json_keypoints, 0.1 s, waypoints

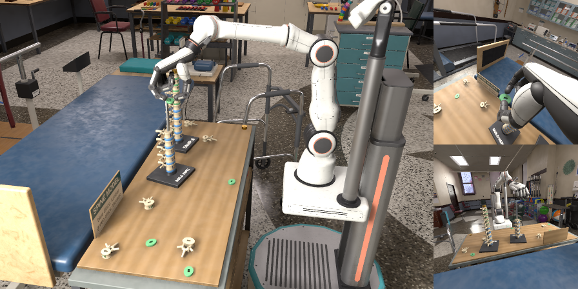R 611 202 384, -4 33 -94, 95 30 7, 11, tips 24 43 155, 25 87 157, 9 64 89, -14 60 80, -31 60 72. Base. Camera 225 1431 903, 15 -87 -48, -98 -18 0
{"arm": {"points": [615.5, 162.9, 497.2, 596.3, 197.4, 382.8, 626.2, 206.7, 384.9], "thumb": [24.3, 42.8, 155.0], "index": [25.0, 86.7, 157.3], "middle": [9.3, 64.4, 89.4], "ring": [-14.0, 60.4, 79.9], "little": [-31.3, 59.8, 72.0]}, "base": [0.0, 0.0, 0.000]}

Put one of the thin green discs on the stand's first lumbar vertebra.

{"arm": {"points": [625.2, 63.0, 528.1, 621.7, 105.7, 415.6, 641.7, 104.1, 416.1], "thumb": [24.5, 50.2, 152.6], "index": [26.1, 80.5, 154.4], "middle": [9.3, 64.5, 89.4], "ring": [-14.1, 59.9, 80.3], "little": [-30.8, 59.8, 71.9]}, "base": [0.0, 0.2, 0.000]}
